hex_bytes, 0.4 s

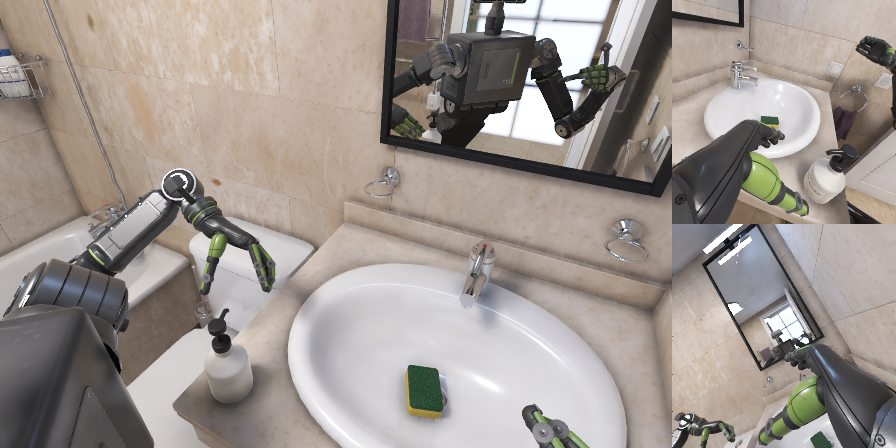R 107 319 133, -48 13 87, 77 -42 48, 96, tips 15 -12 123, 21 106 124, 4 106 125, -13 107 122, -28 104 102. L -185 489 524, 5 67 -74, -100 0 -7, 94, tips 15 8 124, 21 -101 126, 4 -101 125, -12 -102 121, -28 -101 104. Camera 1492, -1 56 83, 100 1 0

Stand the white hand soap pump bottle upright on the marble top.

done
